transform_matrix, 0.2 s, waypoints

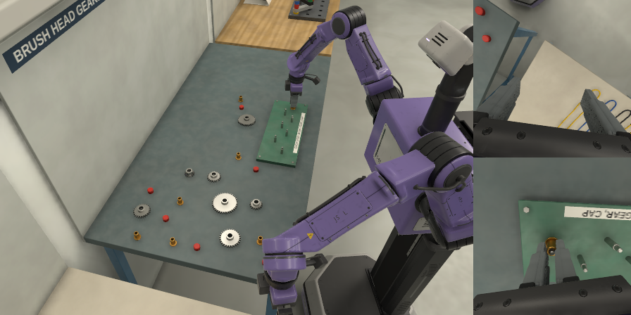R 285 -621 51, 0 0 -100, 9 100 0, 15. L 515 365 240, 0 0 -100, -7 100 0, 94. Base. Camera 618 713 1063, -4 -70 -71, -100 6 -1
right matrix: -0.996 0.086 0.001 0.285 0.086 0.996 0.000 -0.621 -0.001 0.001 -1.000 0.051; gripper: 0.015
left matrix: -0.997 -0.074 0.000 0.515 -0.074 0.997 0.000 0.365 0.000 0.000 -1.000 0.240; gripper: 0.094
base: 0.000 0.000 0.000

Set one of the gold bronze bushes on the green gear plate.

right matrix: -0.996 0.086 -0.002 0.284 0.086 0.996 0.000 -0.621 0.002 0.000 -1.000 0.046; gripper: 0.000
left matrix: -0.997 -0.074 0.000 0.514 -0.074 0.997 -0.001 0.365 0.000 -0.001 -1.000 0.240
